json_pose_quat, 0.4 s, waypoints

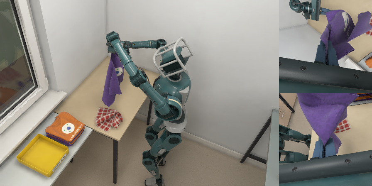R 428 -250 319, 6 81 -58, 99 -11 -5, 3. L 459 -91 615, 3 -56 -83, 12 82 -55, 3. Base. Camera 191 1342 1649, 3 -71 -70, -99 -12 7
{"right": {"position": [0.428, -0.250, 0.319], "rotation": [0.323, -0.671, -0.582, -0.326], "gripper": 0.003}, "left": {"position": [0.459, -0.091, 0.615], "rotation": [0.033, 0.054, 0.955, -0.291], "gripper": 0.003}, "base": [0.000, 0.000, 0.000]}

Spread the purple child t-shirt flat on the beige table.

{"right": {"position": [0.423, -0.282, 0.345], "rotation": [0.243, -0.722, -0.566, -0.314], "gripper": 0.006}, "left": {"position": [0.470, -0.086, 0.613], "rotation": [0.004, -0.066, 0.952, -0.299], "gripper": 0.005}}
